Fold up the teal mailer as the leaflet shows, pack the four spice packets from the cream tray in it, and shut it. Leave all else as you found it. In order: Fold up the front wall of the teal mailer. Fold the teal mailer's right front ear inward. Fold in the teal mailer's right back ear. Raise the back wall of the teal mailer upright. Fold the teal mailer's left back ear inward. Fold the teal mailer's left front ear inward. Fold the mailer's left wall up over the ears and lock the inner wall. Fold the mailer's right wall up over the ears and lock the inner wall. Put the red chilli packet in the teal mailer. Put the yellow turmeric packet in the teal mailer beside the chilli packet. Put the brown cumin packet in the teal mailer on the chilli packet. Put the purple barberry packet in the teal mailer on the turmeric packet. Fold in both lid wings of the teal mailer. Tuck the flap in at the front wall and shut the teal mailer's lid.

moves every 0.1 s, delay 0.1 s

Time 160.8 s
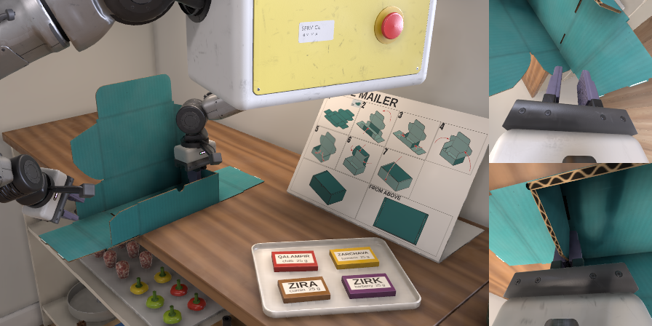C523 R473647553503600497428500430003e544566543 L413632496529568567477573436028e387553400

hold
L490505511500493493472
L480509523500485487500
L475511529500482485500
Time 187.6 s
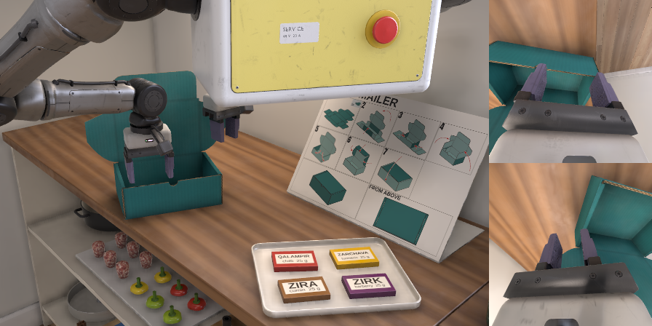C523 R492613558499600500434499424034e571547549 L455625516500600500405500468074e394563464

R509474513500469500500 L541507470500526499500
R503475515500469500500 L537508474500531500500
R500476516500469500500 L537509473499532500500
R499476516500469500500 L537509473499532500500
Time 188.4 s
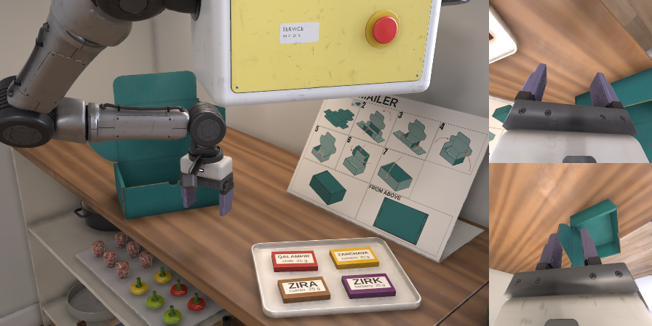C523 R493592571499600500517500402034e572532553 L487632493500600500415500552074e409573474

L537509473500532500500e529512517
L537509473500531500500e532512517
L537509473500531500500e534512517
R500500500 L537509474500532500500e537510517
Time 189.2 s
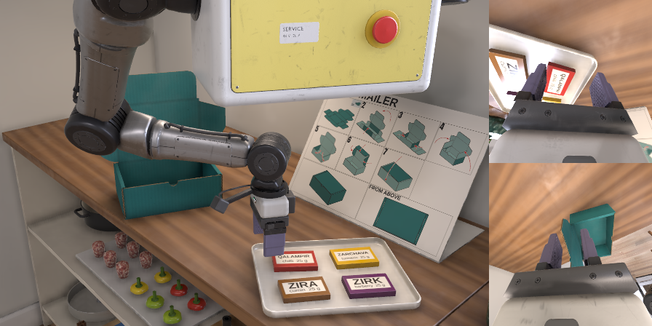C523 R493591572499600499524499403034e571531554 L518640472500600500490500599074e438582488

hold
hold
hold
L503506503499500500491
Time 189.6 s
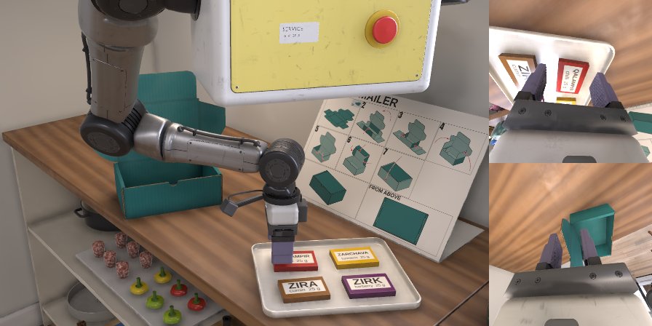C523 R493591572499600499524500403034e571531554 L520641470500600500495500600074e441582488

R501500500 L504512505
L503515504
L501513501
L500511499
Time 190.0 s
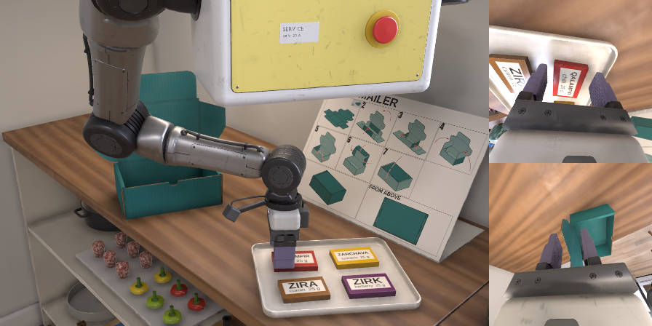C523 R493591572499600499524500403034e572531554 L521646472500600500496500600065e442583487

L500508500
L500505500
hold
L500500500
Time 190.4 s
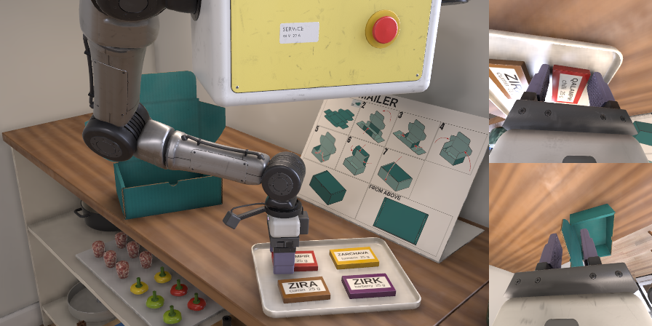C523 R493591572499600499524500403034e572531554 L521648471500600500496500600065e442584486

hold
L500499501500499500480
L500500500
hold
hold
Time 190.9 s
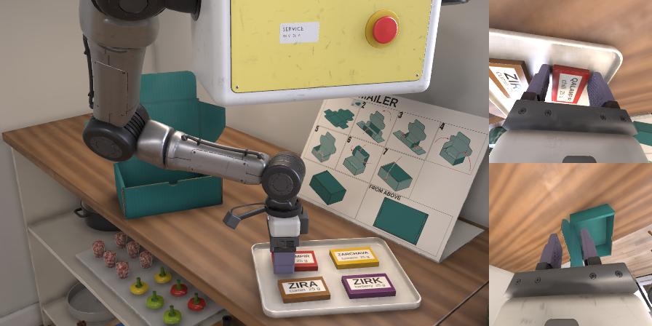C523 R493591572499600499524500403034e572531554 L521648471500600499495501600060e442584486

hold
hold
L500496501
L497480505500496500500
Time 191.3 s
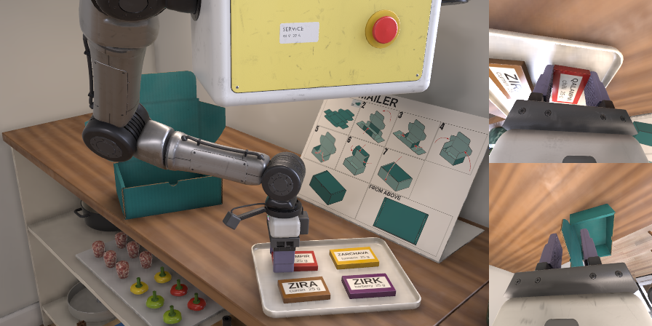C523 R493591572499600499524500403034e572531554 L521648471500600499495501600053e442584486

L493465510500491500500
L488468516500481500500e482491503
L485481520500472500500
L483489523500468500500
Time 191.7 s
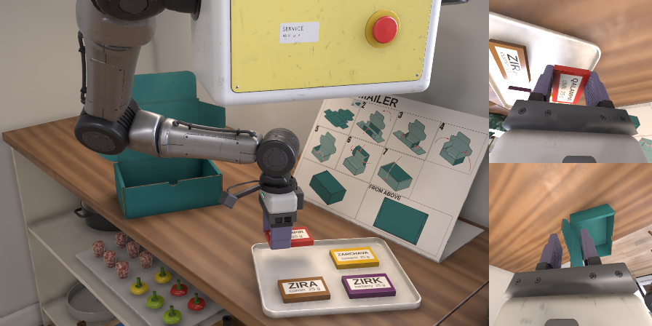C523 R493591572499600499524500403034e572531554 L517636477501600500470500595053e436581487

L482492524500467500500
L481492526500467500500
L481492526500467500500
L481492526500467500500e484498491
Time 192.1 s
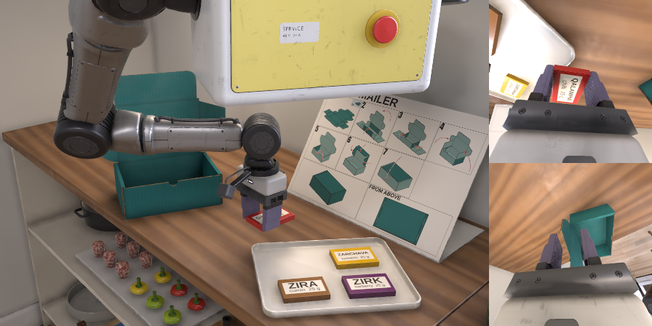C523 R493591572499600499524500403034e572531554 L509633488501600500430501571053e427581481

L481492525500467500500
L481492526500467501500
L481492526500468501500
L482492526500468500500
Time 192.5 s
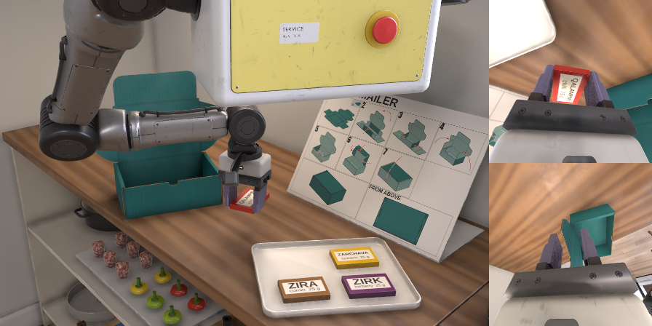C523 R493591572499600499524500403034e572531554 L501629498500600500405500531053e422581477

L482491525500467500500
L481492525500467500500
L480492527500468500500e493498496
L477494532500474500500e492494501
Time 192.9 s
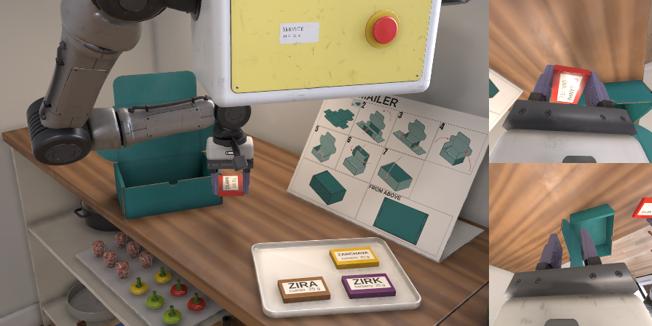C523 R493591572499600499524500403034e572531554 L493626509501600499401501484053e419581474

L472495539501481501500e491490505
L466497546501490501500e489486509
L462499553
L460500556
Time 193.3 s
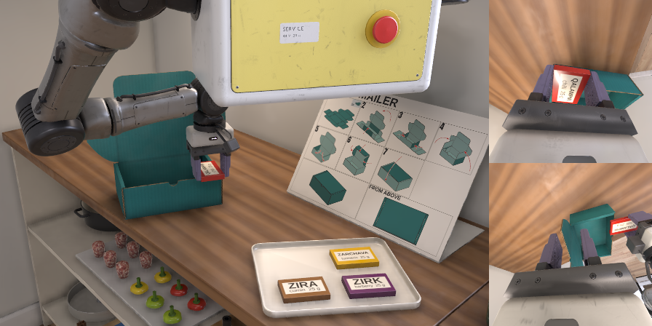C523 R493591572499600499524500403034e572531554 L480625527500600500406500467053e415576477

L462504553
L472517539500500500500
L483533522
L494545509
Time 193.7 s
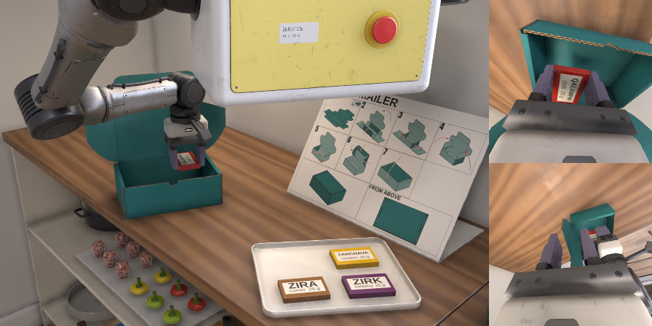C523 R493591572499600499524500403034e572531554 L467631544500600499406500467053e415573482

L499549502
L502540499e512510498
L502527498
L501512499
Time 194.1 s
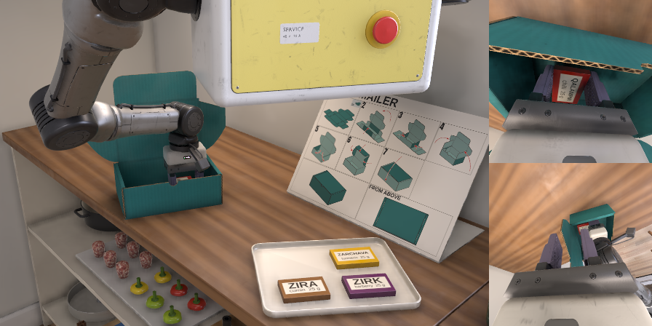C523 R493591572499600499524499403034e572531554 L467647545500600500406500467053e421577481

L501505499
hold
hold
R500500500 L500500499500500500521
hold
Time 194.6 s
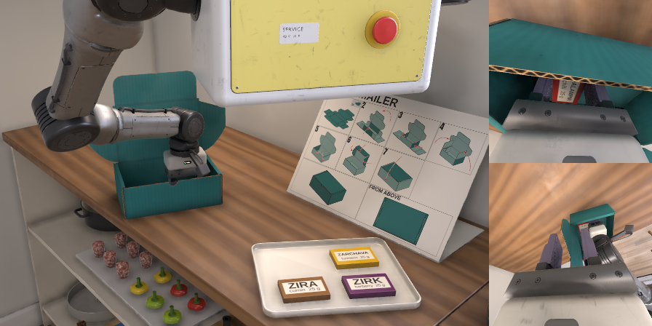C523 R493591572499600499524500403034e572531554 L467648545500600500406500467053e421578481

hold
hold
hold
hold
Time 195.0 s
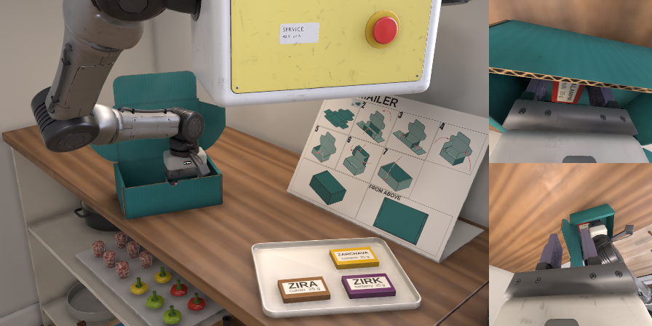C523 R493591572499600499524500403034e572531554 L467648544500600500406500467074e421578481

L500487500
L500462500
L503446498
L508447494
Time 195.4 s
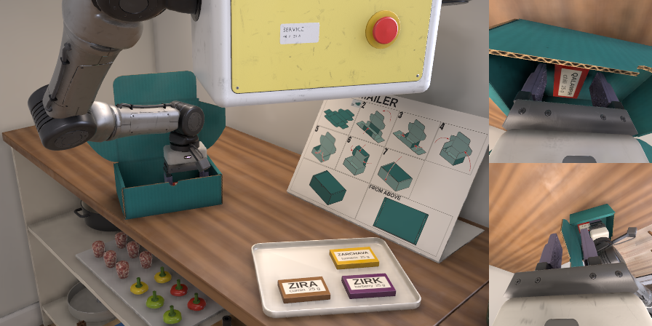C523 R493591572499600499524500403034e572531554 L467639544500600500406500467074e417574481

L520462483
L534479471e503503499
L544493462e511510497
L548500459499501500500
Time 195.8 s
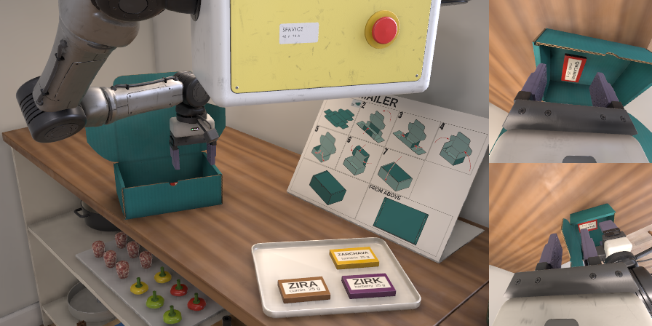C523 R493591572499600499524500403034e572531554 L477625536500600501406500467074e417575481

L546504460499508499500
L542506464500519499500
L537507468500527500500
L536508469500531500500
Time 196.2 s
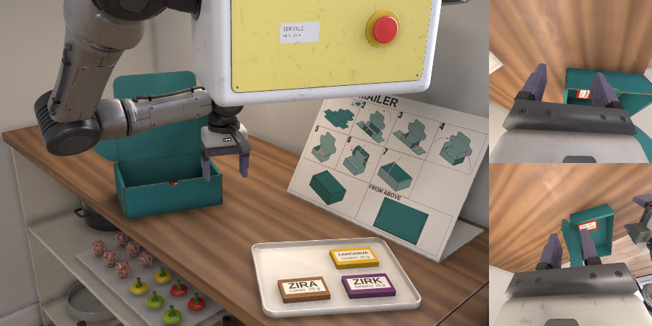C523 R493591572499600499524499403034e572531554 L495627520501600500401501484074e425580481

L537509469500531500500
L537509468500531500500e522504511
L537509469500530500500e524503512
L537509469500530500500
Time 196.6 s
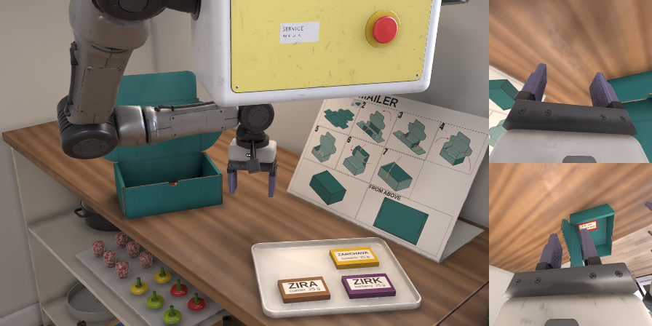C523 R493591572499600499524499403034e572531554 L511630507500600500404500528074e434582485

L537509469499530500500
L537509468499531500500
L537509468500531499500
L537509468500530499500
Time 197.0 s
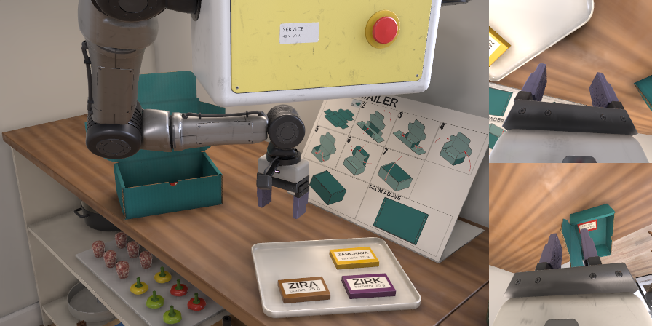C523 R493591572499600499524499403034e572531554 L526634495500600500425500567074e446584488

L536509469500530500500
L537509469500531500500e540499508
L537509469500531500500
L537509469500530500500
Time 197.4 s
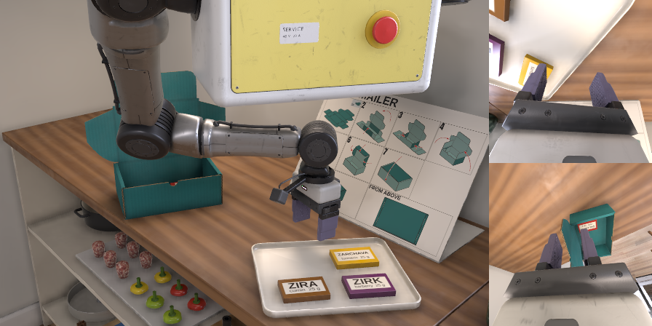C523 R493591572499600499524499403034e572531554 L542638482500600500461500592074e463584491

L529507475500523500500
L514503487500512500500
hold
hold
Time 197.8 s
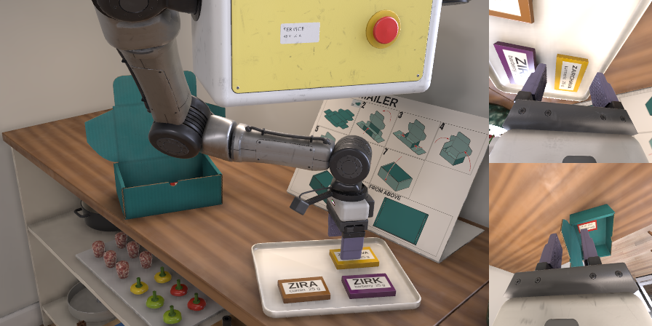C523 R493591572500600499524499403034e572531554 L551640474500600500487500599074e472584490

hold
L501511500500500499491
L500522501
L499521501
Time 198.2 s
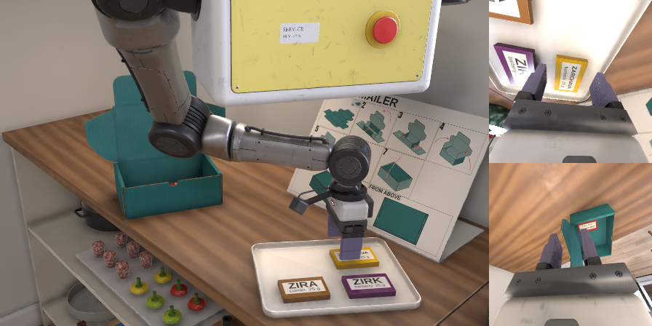C523 R493591572499600499524500403034e572531554 L551643474501600500487500599074e471585489

L500511500
L500504500500500500500
hold
hold
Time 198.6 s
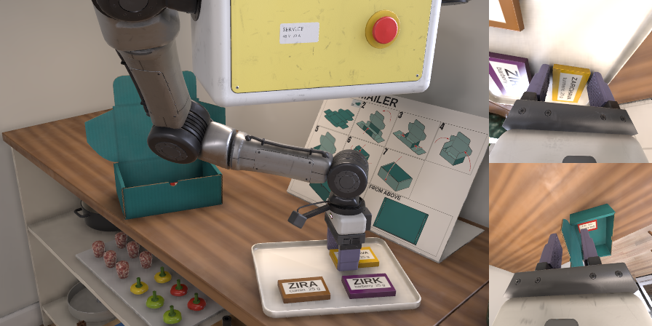C523 R493591572499600499524500403034e572531554 L551648474501600500487500599065e472586488

hold
hold
hold
L500500500500500500480
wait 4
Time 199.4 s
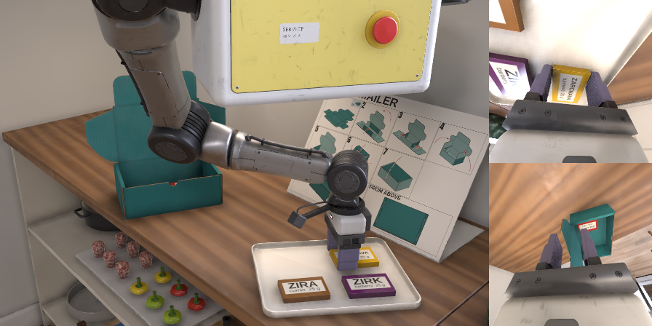C523 R493591572499600499524500403034e572531554 L551648474501600500487500599054e472586488

hold
L498490502500498500500
L493471505500495500500
L483464511500488500500e480492512
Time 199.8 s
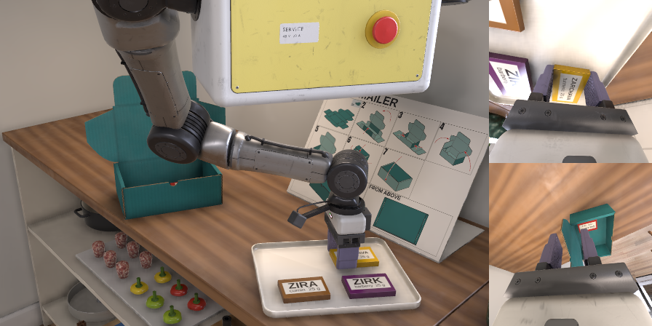C523 R493591572499600499524499403034e572531554 L550645474501600500486500599053e470585490

L472474517500478500500e469496506
L465487522499471501500
L462492523499468501500
L462493523500468500500
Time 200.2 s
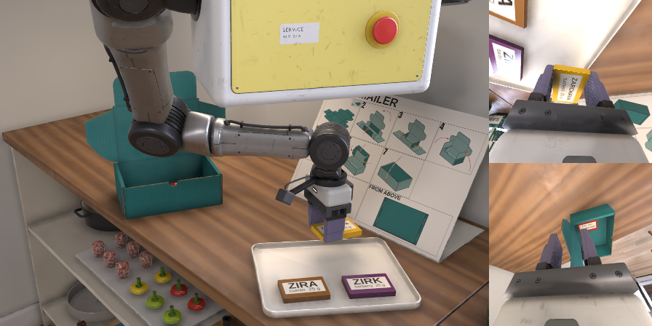C523 R493591572499600499524500403034e572531554 L539635482501600500455501589053e455584490

L462492523500469500500
L462492524500469500500
L462492525500468501500
L462492524500469501500e466496488
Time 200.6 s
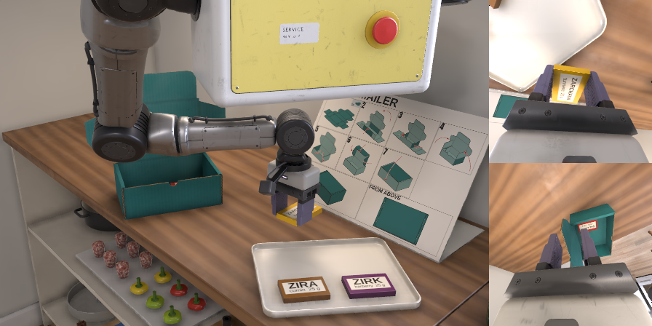C523 R493591572499600499524500403034e572531554 L523632491501600500420501560053e439585484

L462492523500469500500e467495488
L461492524500469500500e469495486
L462493524500469500500e472496485
L462492524500468500500e474495486
